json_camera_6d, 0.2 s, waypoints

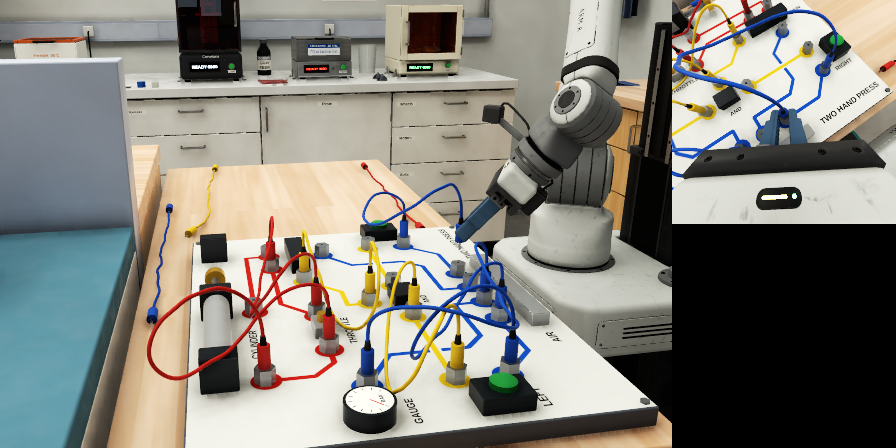R 187 7 969, -60 67 45, 33 -30 89, 12. Base. Camera 402, 0 -95 -31
{"arm": {"position": [0.187, 0.007, 0.969], "rotation": [-0.732, -0.680, 0.041, 0.331, -0.302, 0.894], "gripper": 0.012}, "base": [0.000, 0.000, 0.000]}

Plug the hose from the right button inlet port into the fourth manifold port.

{"arm": {"position": [0.187, 0.012, 0.971], "rotation": [-0.732, -0.679, 0.050, 0.336, -0.297, 0.894], "gripper": 0.000}, "base": [0.000, 0.000, 0.000]}
